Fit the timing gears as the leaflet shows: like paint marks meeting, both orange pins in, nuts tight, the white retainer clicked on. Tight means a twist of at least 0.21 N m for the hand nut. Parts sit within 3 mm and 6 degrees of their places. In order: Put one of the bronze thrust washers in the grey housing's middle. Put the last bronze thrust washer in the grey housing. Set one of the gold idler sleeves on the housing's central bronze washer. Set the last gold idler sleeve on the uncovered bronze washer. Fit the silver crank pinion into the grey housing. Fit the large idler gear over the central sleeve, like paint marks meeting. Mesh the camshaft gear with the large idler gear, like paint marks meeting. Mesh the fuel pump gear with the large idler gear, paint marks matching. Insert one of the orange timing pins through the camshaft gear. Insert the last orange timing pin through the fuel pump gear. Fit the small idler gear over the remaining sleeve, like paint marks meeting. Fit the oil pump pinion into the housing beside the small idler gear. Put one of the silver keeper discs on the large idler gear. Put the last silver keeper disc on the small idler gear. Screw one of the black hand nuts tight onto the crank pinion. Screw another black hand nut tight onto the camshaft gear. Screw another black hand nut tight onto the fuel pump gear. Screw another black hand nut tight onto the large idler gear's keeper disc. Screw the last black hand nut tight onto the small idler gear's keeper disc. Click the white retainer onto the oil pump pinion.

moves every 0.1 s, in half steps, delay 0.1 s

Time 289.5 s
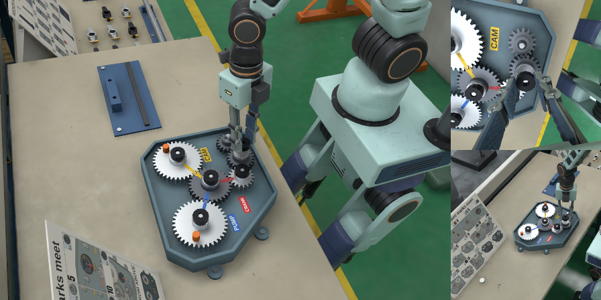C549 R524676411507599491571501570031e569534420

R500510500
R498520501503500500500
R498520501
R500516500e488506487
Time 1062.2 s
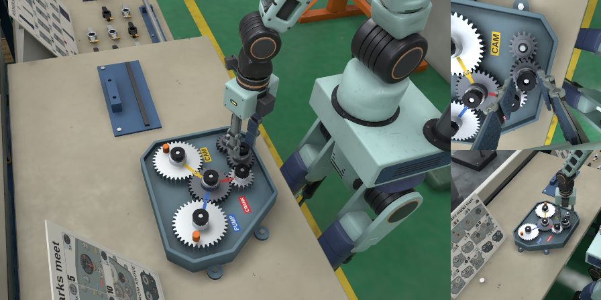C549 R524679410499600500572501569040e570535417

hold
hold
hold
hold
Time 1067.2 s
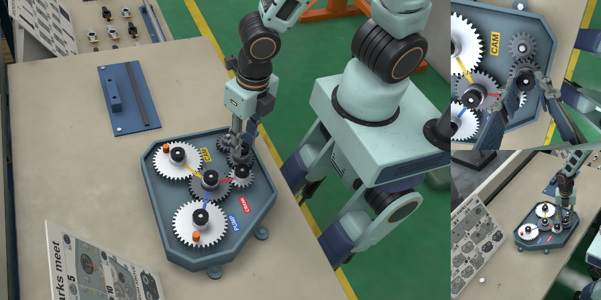C549 R524679410500600500572500570032e570535417

hold
R501500502
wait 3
R500500500500500500478
hold
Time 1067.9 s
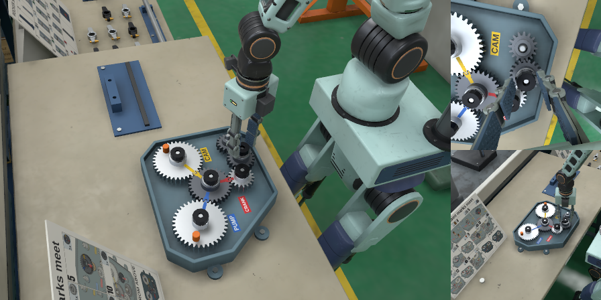C549 R524679410499600500572500570040e570535417

hold
hold
hold
hold
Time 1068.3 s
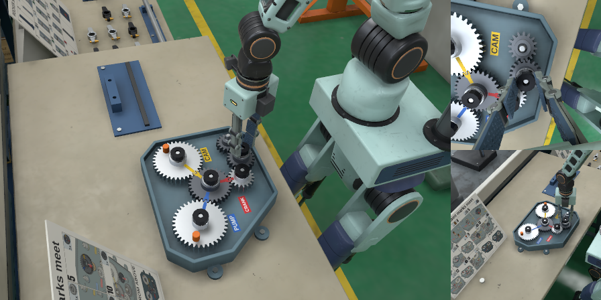C549 R524679410500600500572500570032e570535417

hold
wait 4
R499500498500500500514
R499500498500500500509
hold
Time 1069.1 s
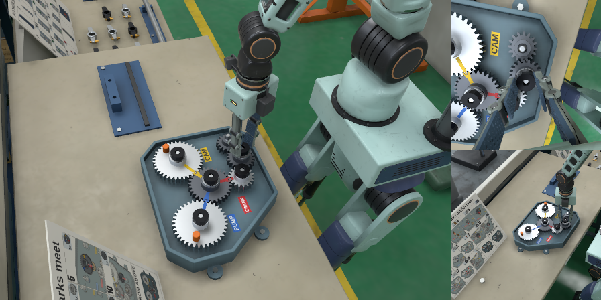C549 R524679410500600500572500569032e570535417

hold
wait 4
R501500502500500500478
hold
R500500500
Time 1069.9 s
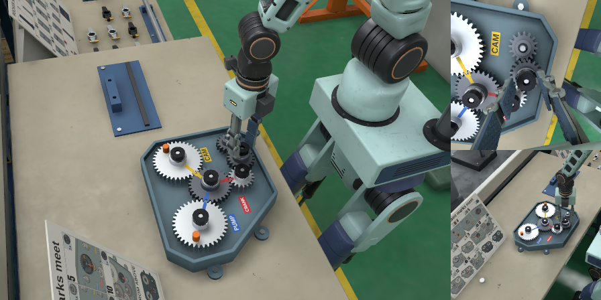C549 R524679410500600500572500570040e570535417

hold
hold
hold
hold
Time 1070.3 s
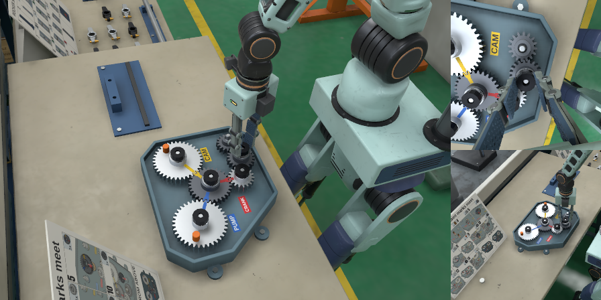C549 R524679410500600500572500570031e570535417

hold
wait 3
R499500498500500500514
R499500498500500500509
hold
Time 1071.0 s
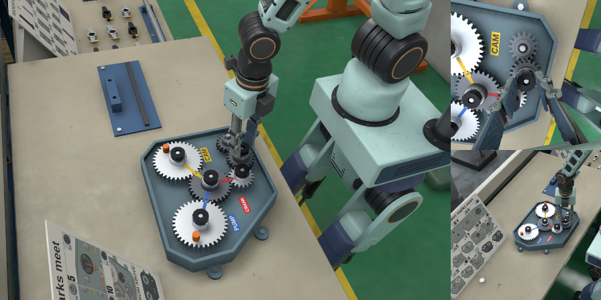C549 R523679410499600500572500569038e570535417

hold
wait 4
R501500502500500500478
hold
R500500500
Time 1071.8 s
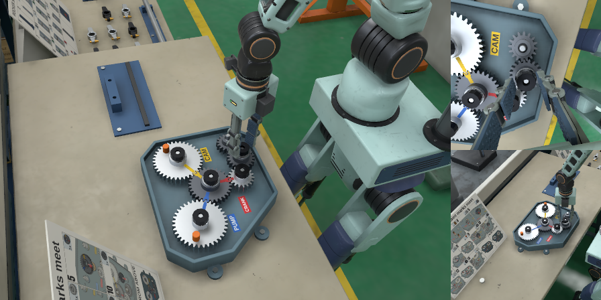C549 R524679410500600500572500569036e570535417

hold
hold
hold
hold
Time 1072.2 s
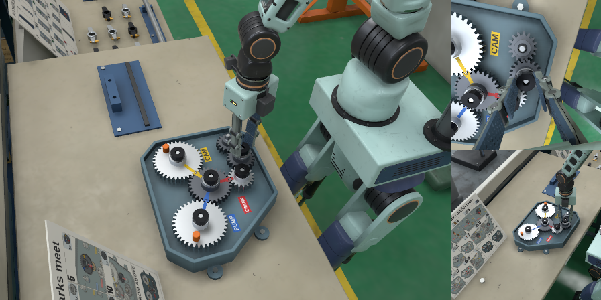C549 R524679410500600500572500569031e570535417

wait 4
R499500498500500500515
R499500498500500500509
R500500500
hold
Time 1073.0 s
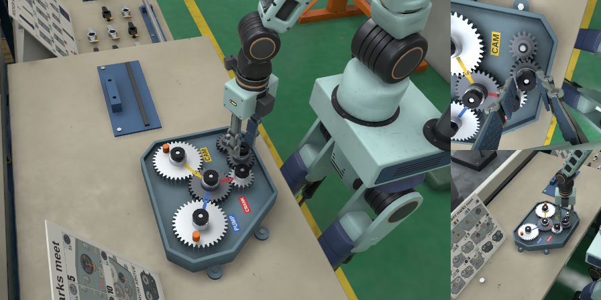C549 R523679410500600500572500569042e569535417

hold
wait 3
R500500500500500500478
hold
hold
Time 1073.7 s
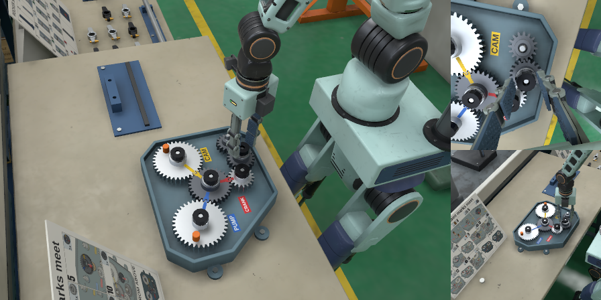C549 R524679410500600500572500569038e570535417

hold
hold
hold
hold
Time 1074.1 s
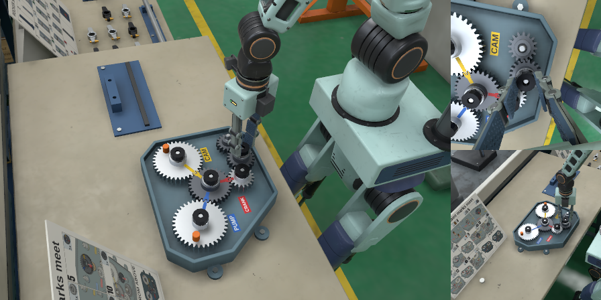C549 R524679410500600500572500569031e569535417

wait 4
R500500500500500500514
R499500498500500500509
hold
hold
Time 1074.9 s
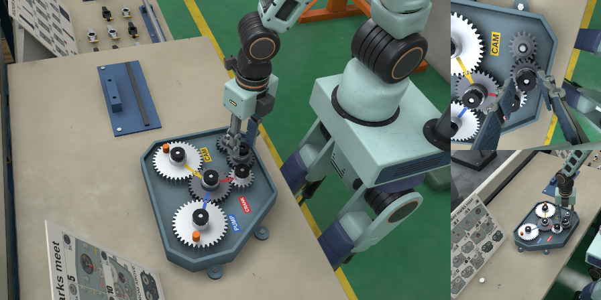C549 R523679410500600500572500569040e569535417

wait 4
R501500502500500500478
hold
R500500500
hold
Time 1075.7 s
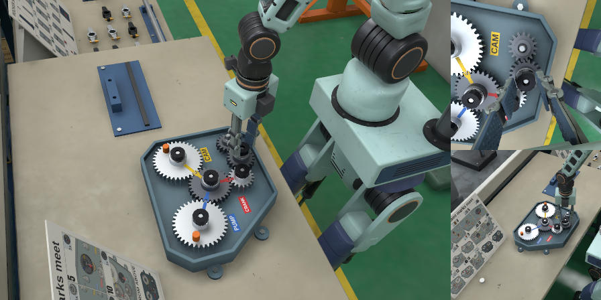C549 R524679410500600500572500569032e570535417

hold
hold
hold
hold
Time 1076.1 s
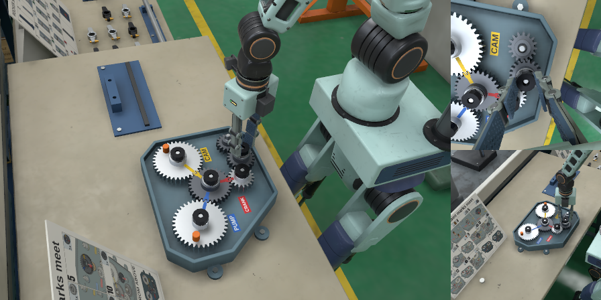C549 R524679410500600500572500569031e569535417

hold
hold
hold
R500500500500500500515
R500500500500500500509
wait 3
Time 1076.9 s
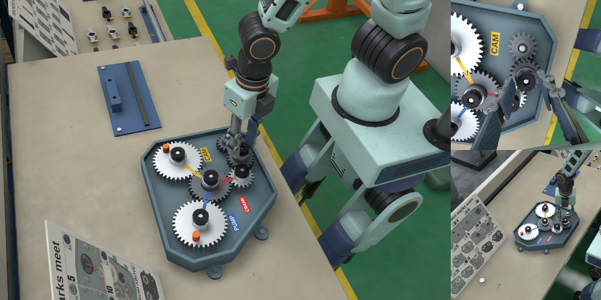C549 R524679410500600500572500569040e569535417

hold
hold
hold
R500500500500500500478
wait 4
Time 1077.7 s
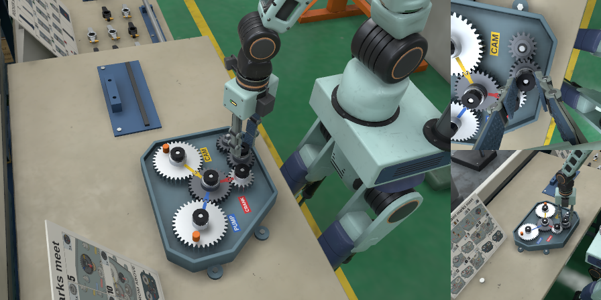C549 R524679410500600500572500569032e569535417

hold
hold
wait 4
R500500500500500500514
R500500500500500500509
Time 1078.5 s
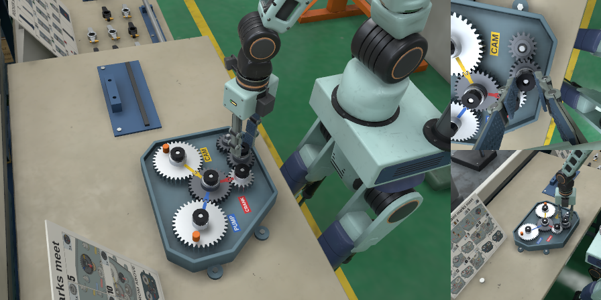C549 R524679410500600500572500569031e569535417

hold
hold
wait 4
R499500498500500500478
hold
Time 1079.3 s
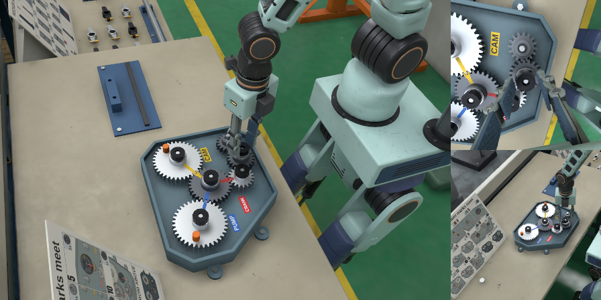C549 R524679410500600500572500569040e569535417

R500500500
hold
hold
hold
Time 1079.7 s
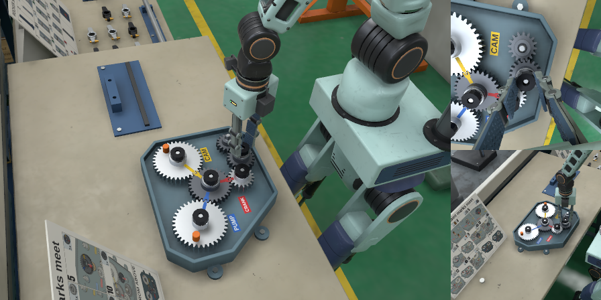C549 R524679410500600500572500569032e569535417

hold
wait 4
R500500500498500501514
R500500500498500501509
hold
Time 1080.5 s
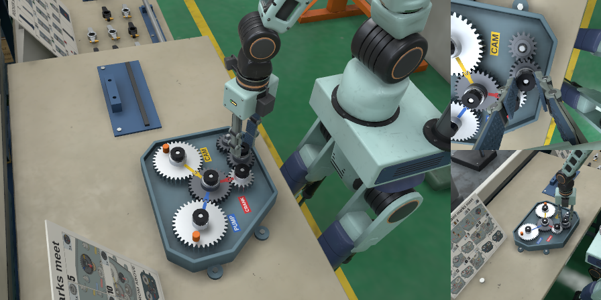C549 R524679410499600500572500569036e569535417

hold
hold
hold
hold
hold
R500500500500500500478
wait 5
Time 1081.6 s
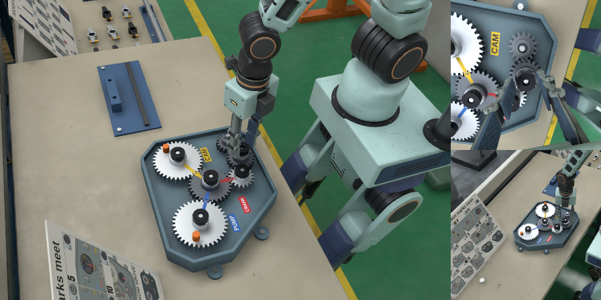C549 R524679410499600500572501569037e570535418

hold
hold
hold
hold
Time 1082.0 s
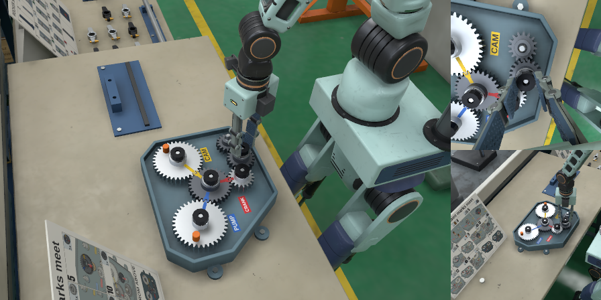C549 R524679410499600500572501569031e570535418

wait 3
R499500498500500500514
R499500498500500500509
hold
hold
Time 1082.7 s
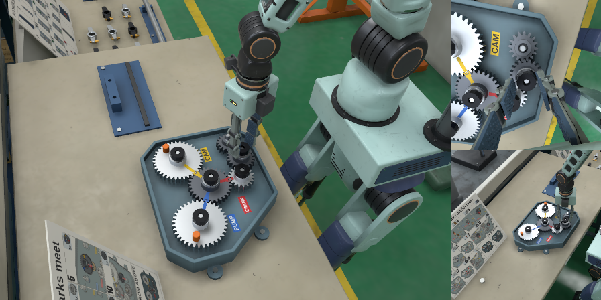C549 R523679410499600500572501569043e570535417

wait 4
R500500500500500500478
hold
hold
hold
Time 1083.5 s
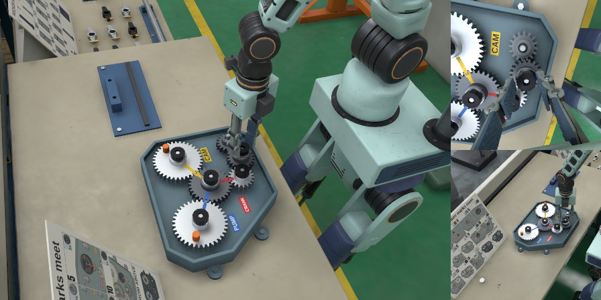C549 R524679410499600500572501569034e570535417

hold
hold
hold
hold
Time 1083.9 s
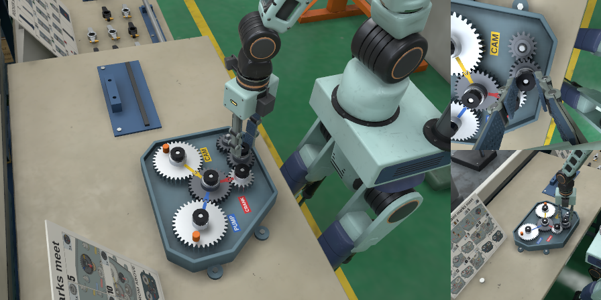C549 R524679410500600500572500569031e570535417

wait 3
R499498498500500500515
R499498498500500500509
R500500500
hold
hold
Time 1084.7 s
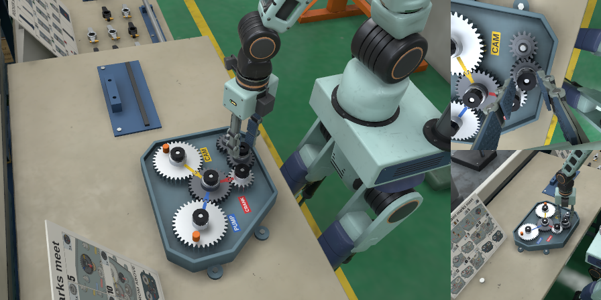C549 R524679410500600500572500569040e570535417

hold
hold
hold
R500500500500500500478
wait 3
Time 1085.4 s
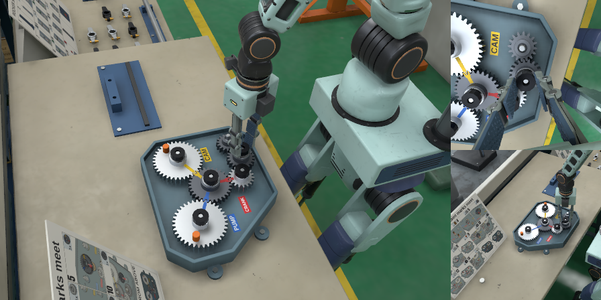C549 R524679410500600500572500569032e570535417

hold
hold
hold
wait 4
R499500498500500500514
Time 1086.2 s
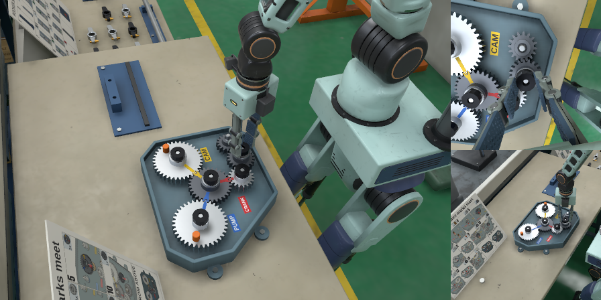C549 R524679410500600500572500569031e570535417

R499500498500500500509
R500500500
hold
hold
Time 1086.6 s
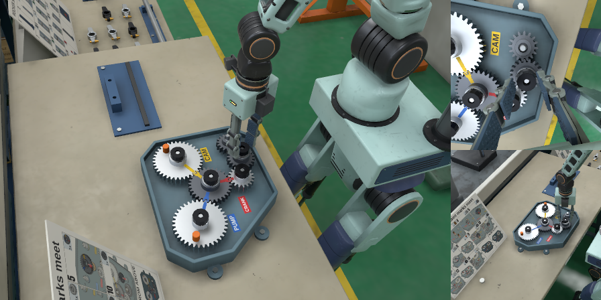C549 R523679410500600500572500569040e569535417

hold
hold
hold
R500500500500500500478
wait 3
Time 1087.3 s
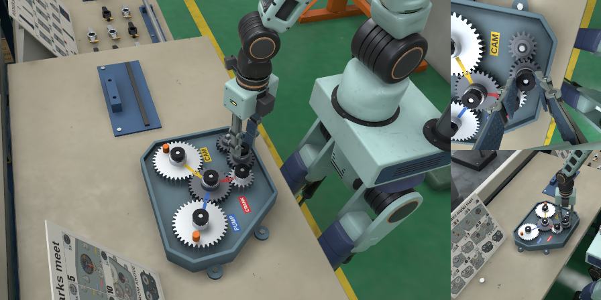C549 R524679410500600500572500569032e569535417

hold
hold
hold
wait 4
R500500500500498500514
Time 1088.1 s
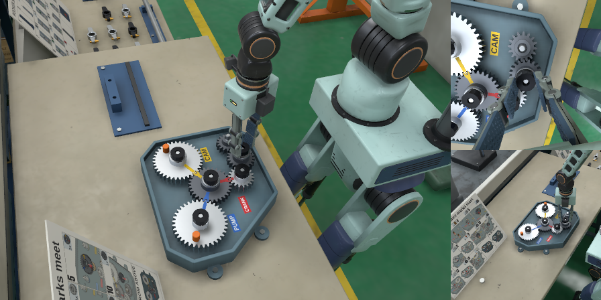C549 R524679410500600500572500569031e569535417

R500500500500498500509
hold
R500500500
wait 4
R500500500500500500478
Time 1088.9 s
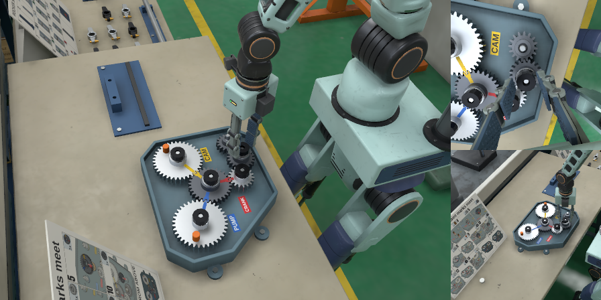C549 R524679410500600500572500570040e569535417

hold
hold
hold
hold
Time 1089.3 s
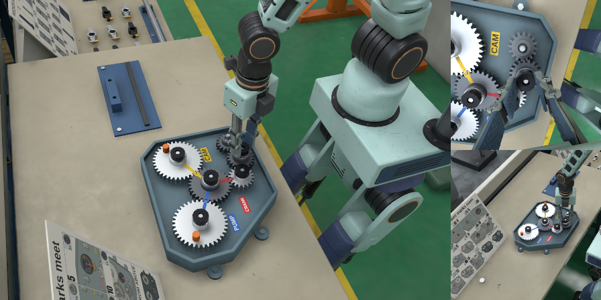C549 R524679410500600500572500570032e569535417

hold
hold
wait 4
R500500500500500500515
R500500500500500500509
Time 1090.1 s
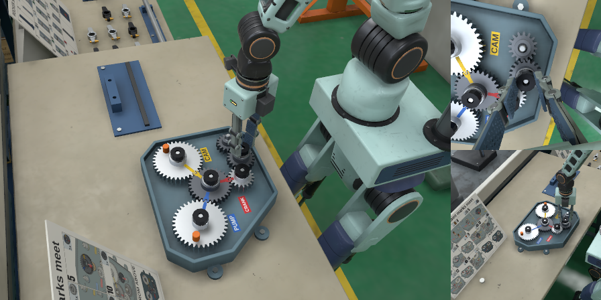C549 R524679410500600500572500570031e569535417

hold
hold
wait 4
R500500500500500500478
hold
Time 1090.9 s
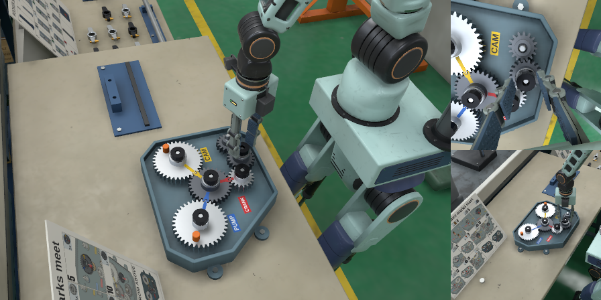C549 R524679410500600500572500570040e569535417

hold
hold
hold
hold
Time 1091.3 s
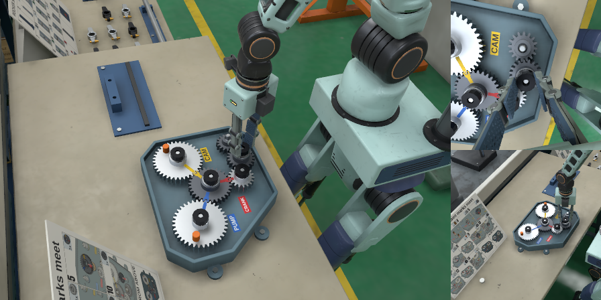C549 R524679410500600500572500570032e569535417

hold
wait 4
R500500500500500500515
R500500500500500500509
hold
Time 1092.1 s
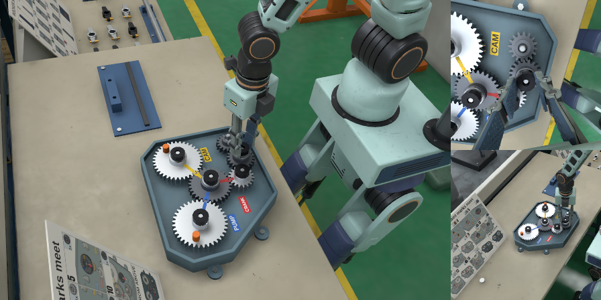C549 R524679410500600500572500570036e569535417

hold
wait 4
R500500500500500500478
hold
hold
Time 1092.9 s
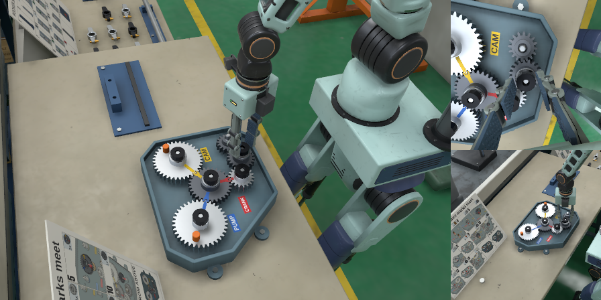C549 R524679410500600500572500570034e569535417

hold
hold
hold
hold
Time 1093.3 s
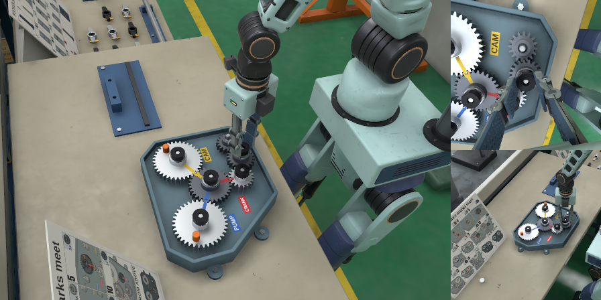C549 R524679410500600500572500570031e569535417

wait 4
R500500500500500500514
R500500500500500500509
hold
hold
hold
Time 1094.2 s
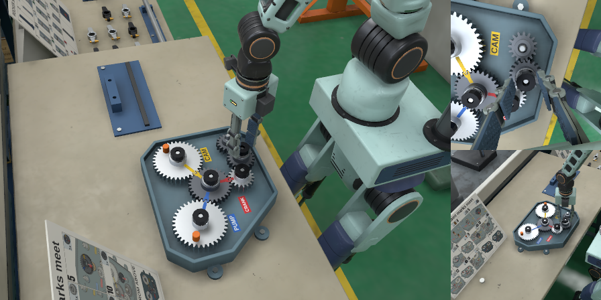C549 R524679410500600500572500570040e569535417

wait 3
R499500498500500500478
hold
R500500500
hold
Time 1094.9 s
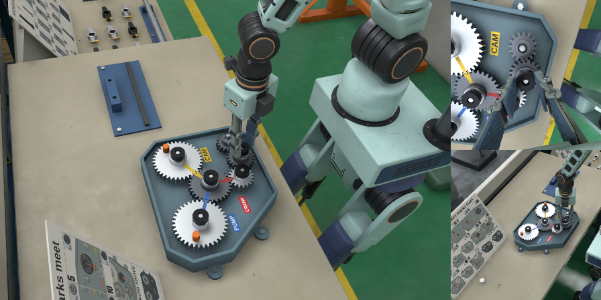C549 R524679410500600500572500570032e569535417

hold
hold
hold
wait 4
R500500500498500501514
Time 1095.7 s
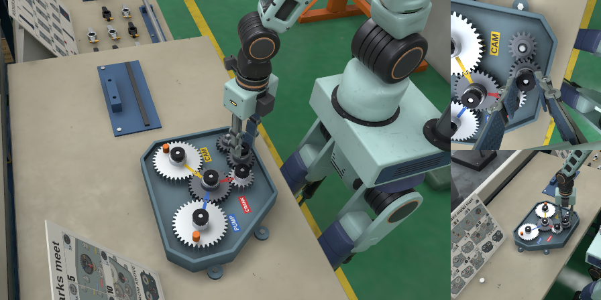C549 R524679410500600500572500570031e569535417

R500500500498500501509
hold
hold
hold
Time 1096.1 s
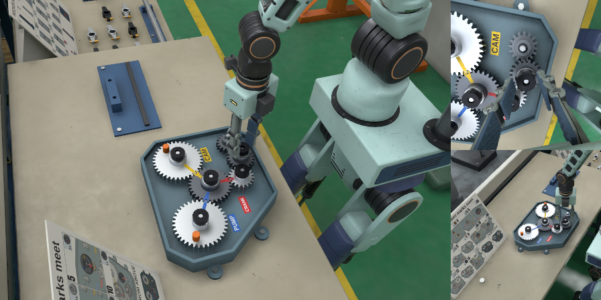C549 R524679410499600499572501570040e570535418

hold
hold
hold
R500500500500500500478
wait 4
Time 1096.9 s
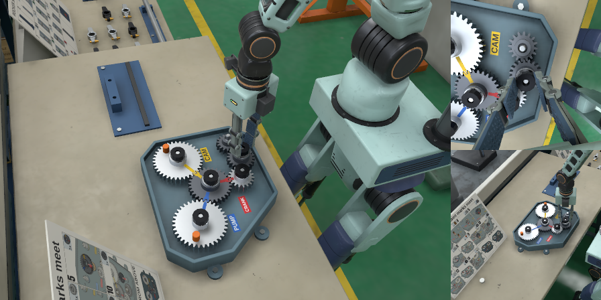C549 R524679410499600499572501570032e570535418

hold
hold
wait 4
R499500498500500500514
R499500498500500500509
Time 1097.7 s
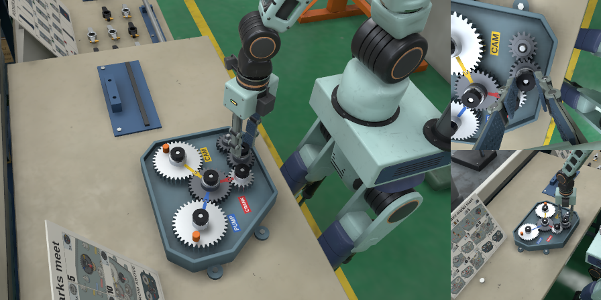C549 R524679410500600499572501570031e570535418

hold
hold
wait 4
R500500500500500500478
hold
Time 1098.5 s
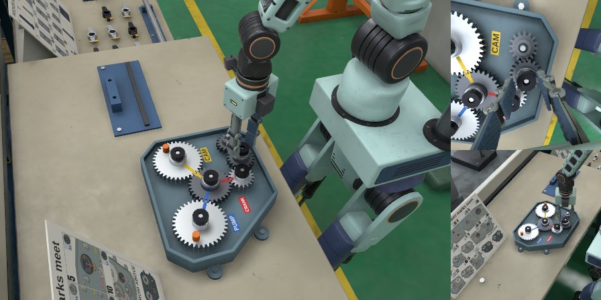C549 R524679410500600499572501570041e569535418

hold
hold
hold
hold
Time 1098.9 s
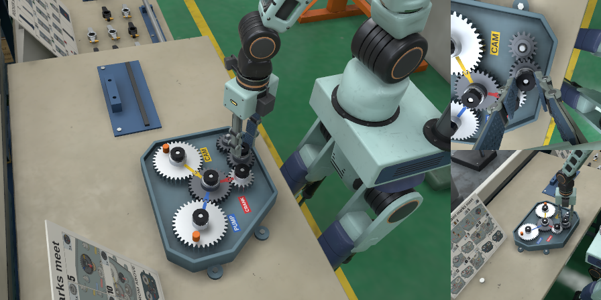C549 R524679410500600500572500570032e569535418

hold
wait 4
R499498498501500502515
R499498498501500502509
R500500500500500500500
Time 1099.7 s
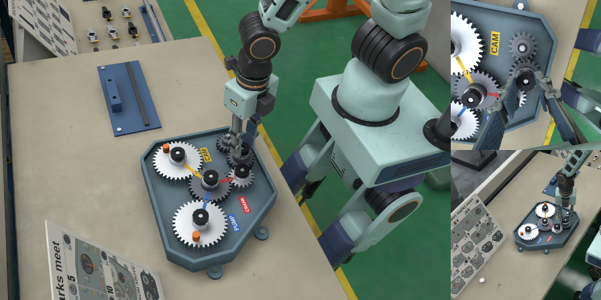C549 R524679410499600500572501570034e570535417

hold
hold
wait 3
R500500500500500500478
hold
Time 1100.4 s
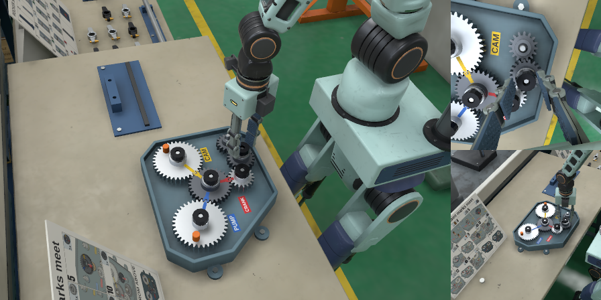C549 R524679410499600500572501570041e570535417

hold
hold
hold
hold
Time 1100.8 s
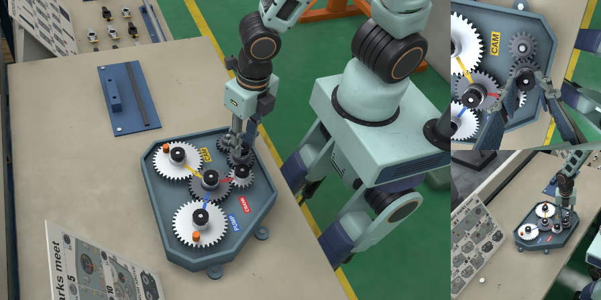C549 R524679410499600500572500570032e570535417

hold
hold
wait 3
R499500498500500500514
R499500498500500500509
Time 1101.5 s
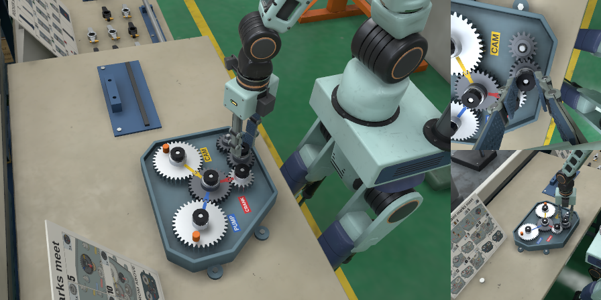C549 R524679410499600500572500570031e570535417

R500500500
hold
hold
hold
hold
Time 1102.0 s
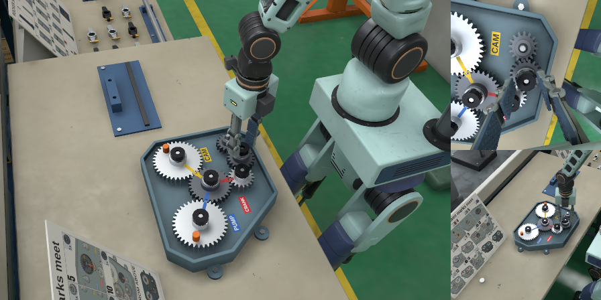C549 R524679410499600500572500570040e570535417

hold
R500500500500500500478
hold
hold
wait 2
